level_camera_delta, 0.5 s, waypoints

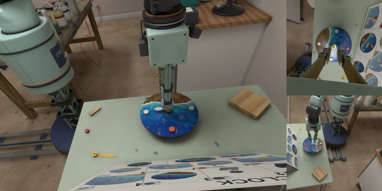R 32 378 359, 1 100 -1, 6 -1 -100, 28. Camera 493, -7 70 71, 99 11 0

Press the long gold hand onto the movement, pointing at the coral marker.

R408488454499466500501
